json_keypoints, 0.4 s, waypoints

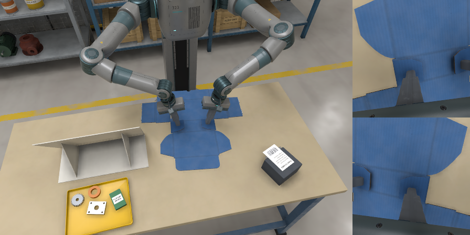R 570 -142 23, 3 20 -98, -13 -97 -20, 0. L 591 16 20, -2 -21 -98, -12 -97 21, 0. Base. Camera 1367 -258 1068, -62 9 -78, 18 98 -4
{"right": {"points": [566.5, -166.6, 140.8, 571.5, -132.6, 25.4, 569.0, -152.0, 21.3]}, "left": {"points": [594.1, 40.7, 137.8, 590.1, 6.3, 22.4, 592.5, 25.7, 18.3]}, "base": [0.0, 0.0, 0.000]}

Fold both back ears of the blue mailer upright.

{"right": {"points": [568.4, -166.4, 137.8, 573.7, -127.9, 23.3, 570.0, -156.4, 17.3]}, "left": {"points": [594.3, 40.1, 137.7, 590.2, 6.3, 22.2, 592.6, 25.8, 18.1]}, "base": [-0.1, 0.1, 0.000]}
